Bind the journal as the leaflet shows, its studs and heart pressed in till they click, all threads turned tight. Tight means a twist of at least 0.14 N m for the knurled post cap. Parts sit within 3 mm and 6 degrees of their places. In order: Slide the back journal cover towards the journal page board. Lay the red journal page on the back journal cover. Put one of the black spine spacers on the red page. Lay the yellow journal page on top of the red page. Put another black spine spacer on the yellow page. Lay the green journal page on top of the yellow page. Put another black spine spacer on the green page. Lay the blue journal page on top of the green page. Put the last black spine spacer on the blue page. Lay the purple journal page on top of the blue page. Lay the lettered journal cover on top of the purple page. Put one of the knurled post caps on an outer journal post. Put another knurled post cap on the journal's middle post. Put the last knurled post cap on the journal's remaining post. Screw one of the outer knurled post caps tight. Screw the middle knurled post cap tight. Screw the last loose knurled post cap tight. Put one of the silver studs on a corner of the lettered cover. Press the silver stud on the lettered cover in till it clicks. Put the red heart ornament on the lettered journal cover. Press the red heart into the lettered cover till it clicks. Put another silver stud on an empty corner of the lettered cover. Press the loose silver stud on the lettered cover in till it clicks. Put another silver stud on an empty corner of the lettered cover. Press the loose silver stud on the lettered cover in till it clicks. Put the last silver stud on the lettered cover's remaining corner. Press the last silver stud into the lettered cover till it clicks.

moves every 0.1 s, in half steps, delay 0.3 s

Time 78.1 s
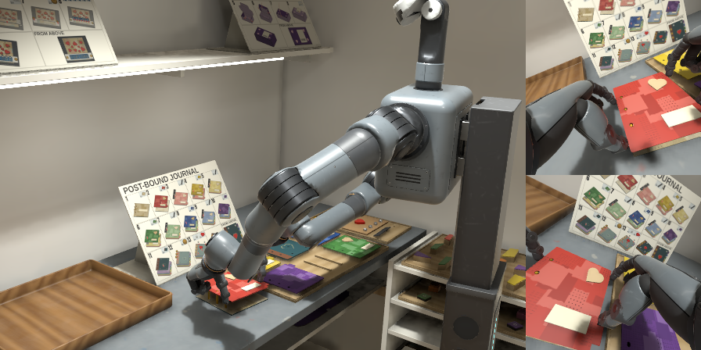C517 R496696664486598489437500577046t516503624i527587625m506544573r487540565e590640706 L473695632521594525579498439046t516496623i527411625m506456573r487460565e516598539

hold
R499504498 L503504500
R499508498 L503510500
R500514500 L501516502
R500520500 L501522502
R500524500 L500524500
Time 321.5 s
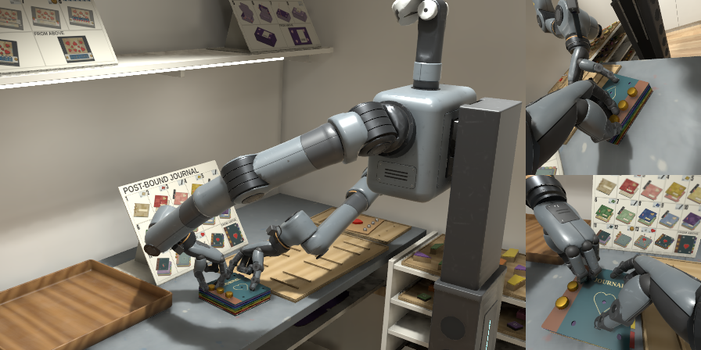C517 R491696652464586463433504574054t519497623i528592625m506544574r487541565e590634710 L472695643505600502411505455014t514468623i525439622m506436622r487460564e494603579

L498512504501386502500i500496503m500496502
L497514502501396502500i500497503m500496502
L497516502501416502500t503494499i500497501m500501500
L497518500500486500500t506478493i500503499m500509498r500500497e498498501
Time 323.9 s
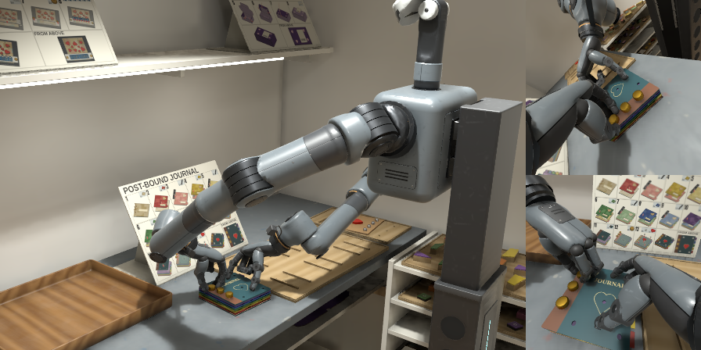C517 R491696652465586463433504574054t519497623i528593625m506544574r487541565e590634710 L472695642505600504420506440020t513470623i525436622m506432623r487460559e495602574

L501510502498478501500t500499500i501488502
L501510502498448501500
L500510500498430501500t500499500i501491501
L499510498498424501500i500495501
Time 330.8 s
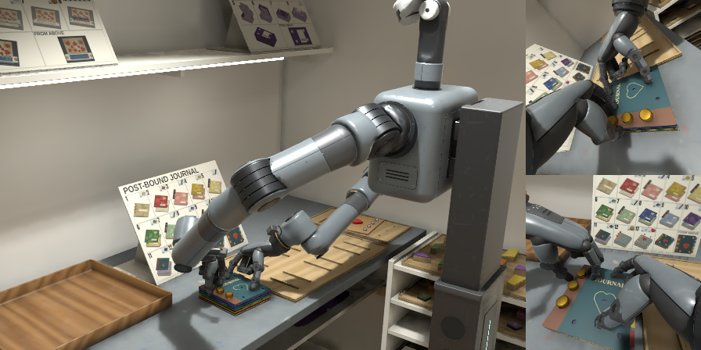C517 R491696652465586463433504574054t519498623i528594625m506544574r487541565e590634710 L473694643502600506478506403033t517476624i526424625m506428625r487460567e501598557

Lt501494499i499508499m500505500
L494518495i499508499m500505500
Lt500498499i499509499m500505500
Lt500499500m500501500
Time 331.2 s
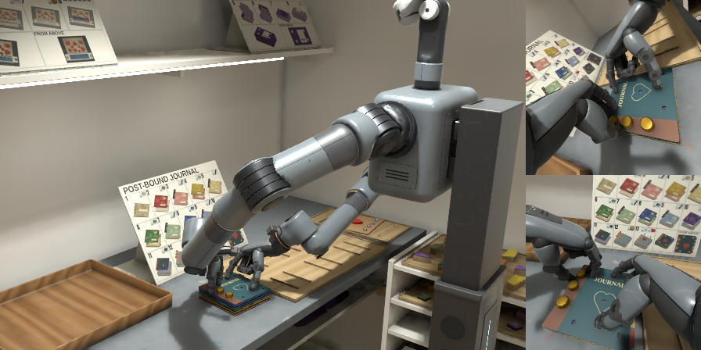C517 R491696652465586463433504574054t519498623i528594625m506544574r487541565e590634710 L473694643501600506490506401027t516474624i526427625m506433625r487460567e502598554

Li499507500
Lt500499500i499507500m500499500
Li499508500
L494520492i499510499
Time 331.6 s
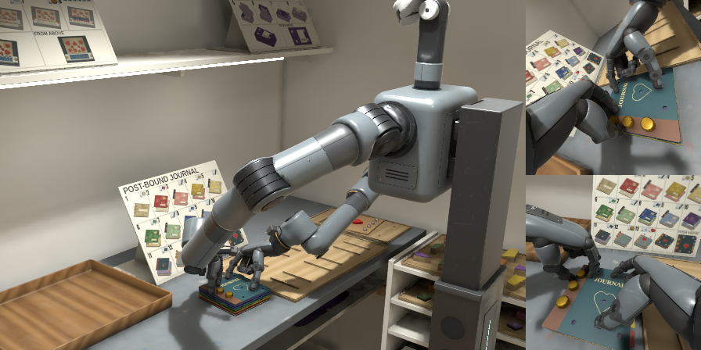C517 R491696652465586463433504574054t519498623i528594625m506544574r487541565e590634710 L473694643501600506490506401022t517473624i525433625m506436625r487460567e502598555

L493520490497498502500i499511498
Li499513498
Lt501495499i499510498m500502500
Lt502480495i499515495m500508497r500500498
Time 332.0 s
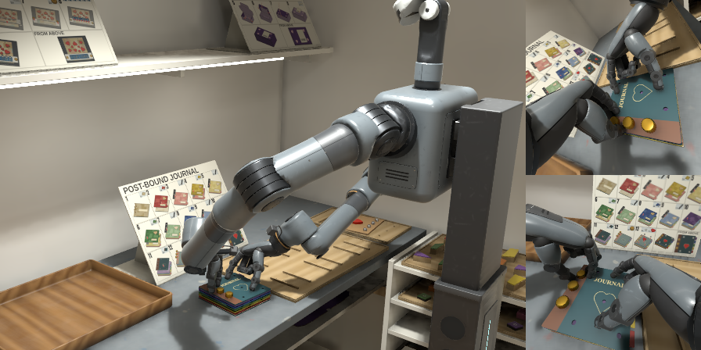C517 R491696652465586463433504574054t519498623i528594625m506544574r487541565e590634710 L473694643502600507490507401022t516474624i525436627m506435625r487460567e502598555

Lt504467487i498520491m500515493r500500497
L496520491496500501500t506461482i498523489m500517491
L497520492496518501500m500516492r500500497
L496518491496544501500t509464483i498522490m500516492r500500497
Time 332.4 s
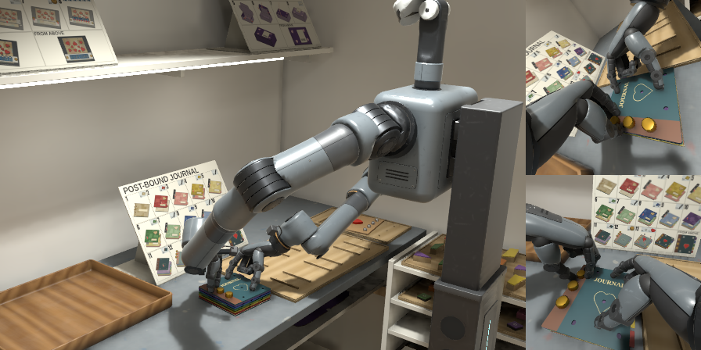C517 R491696652465586463433504574054t519498623i528594625m506544574r487541565e590634710 L472694643501600507491507401013t514470623i524442625m506438624r487460565e502598554

L494518492497562500500i498521491
L495518494497566500500t508466484m500517492r500500497
L495518494498566501500
L495518494498568501500
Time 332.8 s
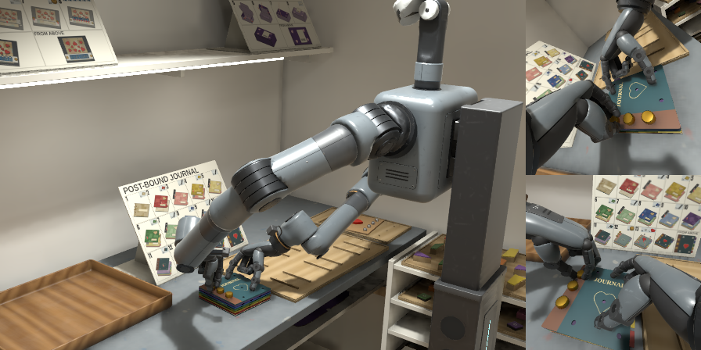C517 R491696652464586463433504574054t519498623i528593625m506544574r487541565e590635710 L472694643503600506464506407009t515467623i524443625m506439623r487460562e500600559

L495518494498568501500r500499498
L496518495497566502500t505469487i498519492m500514493
L496518495497546502500t502485495i499509497m500506497r500500499
L496518495497522502500t499500500i500499500m500499500r500501501
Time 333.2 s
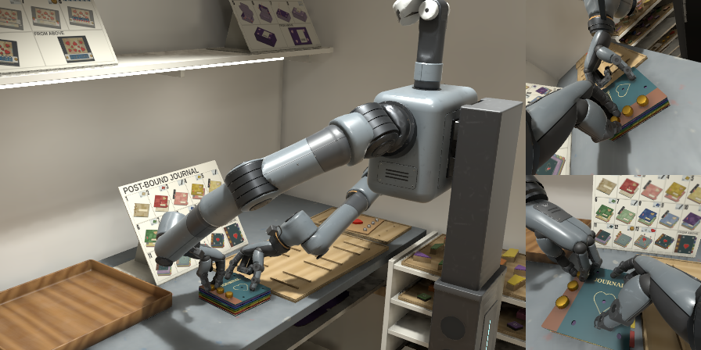C517 R491696652465586463433504574054t519497623i528593625m506544574r487541565e590635710 L472694643505600505424507436009t516467623i524444625m506440623r487460559e496603572

Lt499501500
Lt499501500i500498500m500498500
L496516495498500501500t500501499i500497500m500498500
L496516495t500502499i500495500m500496500
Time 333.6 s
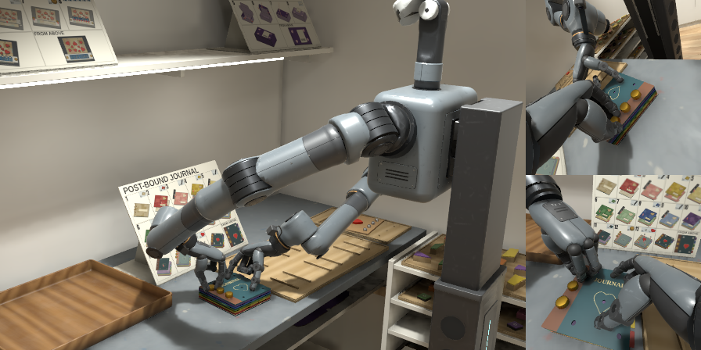C517 R491696652464586463433504574054t519497623i528593625m506544574r487541565e590635710 L472695643505600503412506453013t516470623i524443625m506439624r487460559e494604579

L496516495t500508500i501484500m500490501r500500504
Lt501508500i502482500m500492500r500500505
Lt501504501i502482501m500494501r500500505
Lt501499500i501487501r500500504
L500510500498474501500i501491501
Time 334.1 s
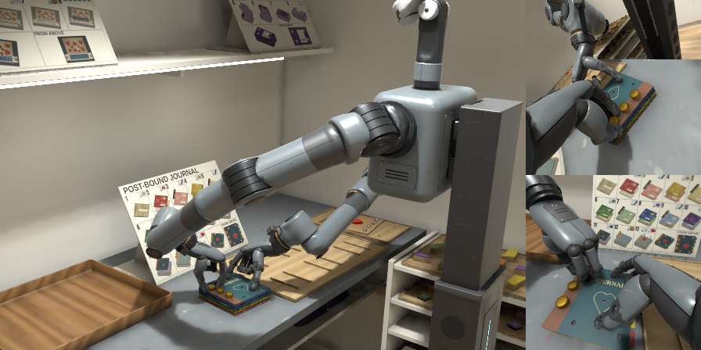C517 R491696652464586463433504574054t519497623i528593625m506544574r487541565e590635710 L472695643505600502412506453019t516473623i525441623m506434624r487460560e494604579

L500508500498438501500t500498500i501494501m500497502
L499508498500416503500i500496502
L496508498500410503500i500500502m500498503
L494512499500408503500i500502501
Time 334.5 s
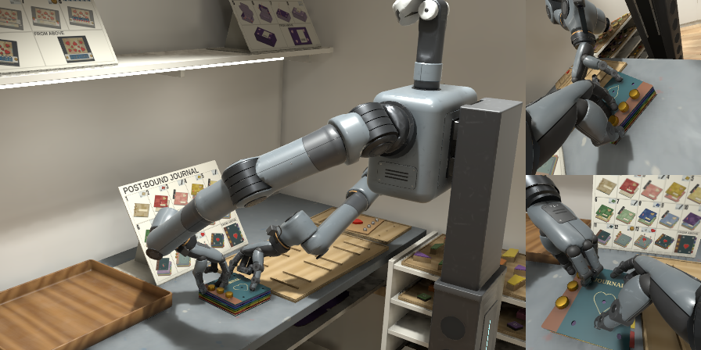C517 R491696652464586463433504574055t519497623i528593625m506544574r487541565e590635710 L472695642505600503419506442032t517476623i526425624m506431623r487460566e496603572

L496516501498410501500i500499500
L494518499498434501500t500496500i499506499m500505500
L492518496498470501500i499506499m500505500
Lm500505500
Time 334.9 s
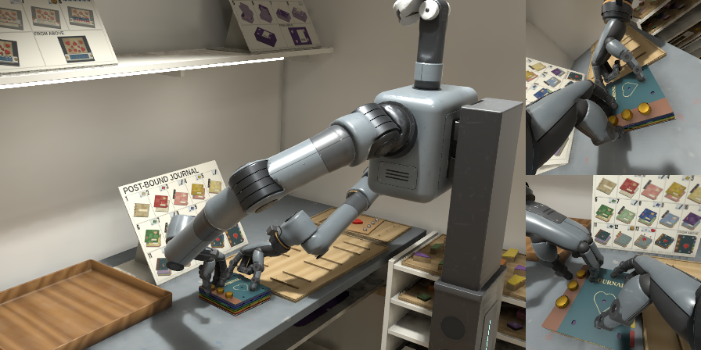C517 R491696652465586463433504574054t519498623i528594625m506544574r487541565e590634710 L473694642502600505470506405032t517475623i526425625m506429625r487460566e501599556

Lt500497500i500505500m500505500
Lt500497500i500504500m500505500
Li500505500
Lt500496500m500500501
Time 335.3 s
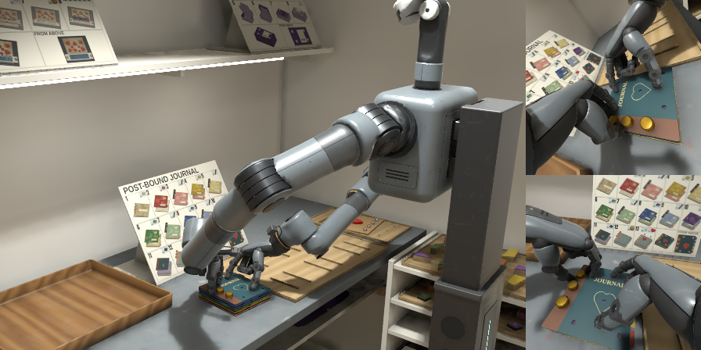C517 R491696652465586463433504574054t519498623i528594625m506544574r487541565e590634710 L473694643501600506490506401026t517474623i526429625m506433624r487460566e502598554

Lt500495500i499506500
Lt500500499i499506500m500499500
Li499507500
Lt500501500i499509499
Li499509499
Lt500501500i499510499
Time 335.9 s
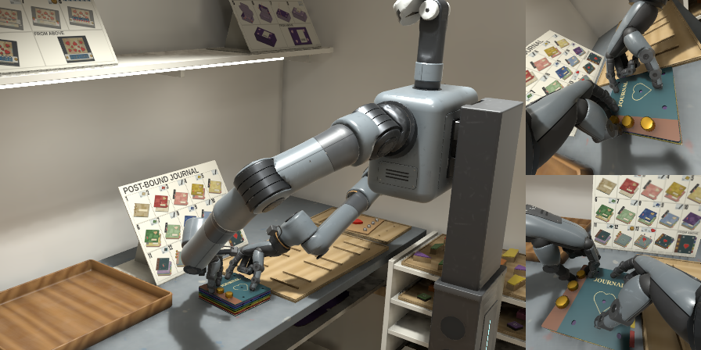C517 R491696652465586463433504574054t519498623i528594625m506544574r487541565e590634710 L473694643501600506490506401023t517473624i526431626m506435625r487460566e502598554

Li499510499
Li499511499
Lt500499500i499512498
Lt500499500i499514498
Lt501496499i499511497m500502499
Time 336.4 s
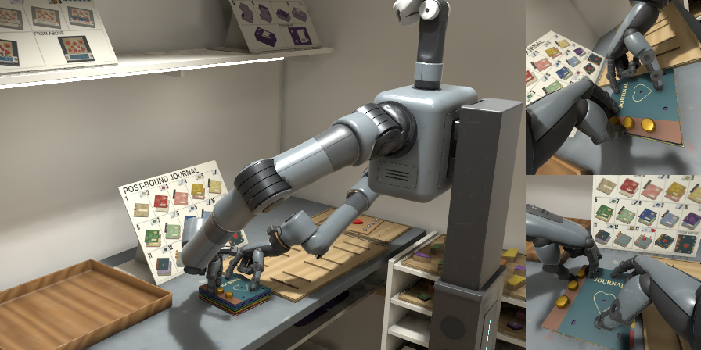C517 R491696652465586463433504574054t519498623i528594625m506544574r487541565e590634710 L473694644501600507490507401024t516475623i525434627m506435625r487460566e502598554

Lt502481495i499517494m500508497r500499499
Lt504468489i498524490m500514494r500500497
Lt505463484i498524489m500516493
Lr500500497
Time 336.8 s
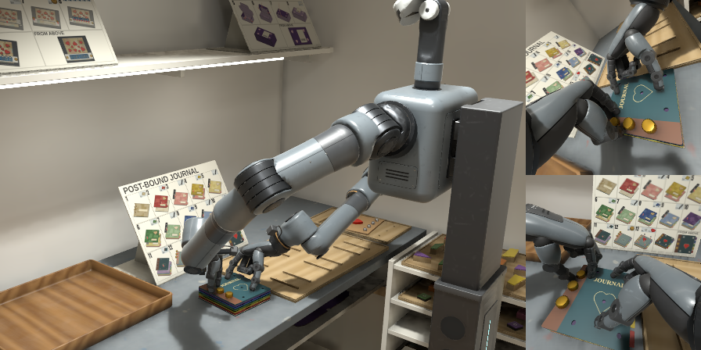C517 R491696652464586463433504574054t519498623i528594625m506544574r487541565e590634710 L473694644502600507490507401022t516475623i525437627m506436624r487460566e502598554

L497518492496518501500t509466485i498522491m500516493r500500497
L494518492497544500500t510466485r500500497
L494518492498560501500r500500497
L496518491498566501500r500500497
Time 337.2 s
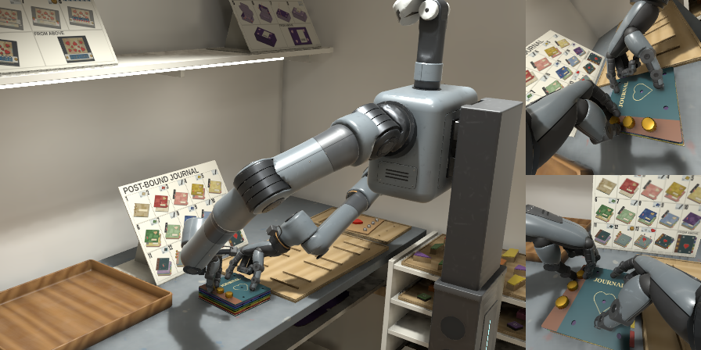C517 R491696652464586463433504574054t519498623i528593625m506544574r487541565e590635710 L473694643501600506489506401011t512469622i524444624m506440623r487460563e502599555

L496518491497568500500
L497518492496568501500
L497518492497566502500t502468485r500499499
L497518492497566502500t501471488i498520491m500512494
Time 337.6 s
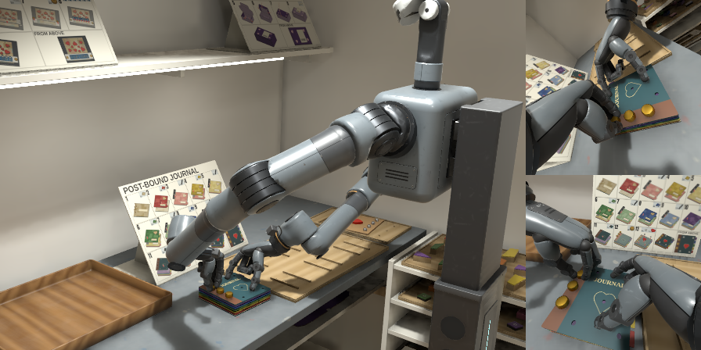C517 R491696652465586463433504574054t519497623i528593625m506544574r487541565e590635710 L472694643503600506453507412009t518468622i524443625m506441623r487460559e499601562

L497518492497548502500t500486496i499509497m500505498
Lt499500500i500499500m500499500r500501501
L497518492497506502500t500501500m500498500
Lt499501499i500498500m500498500
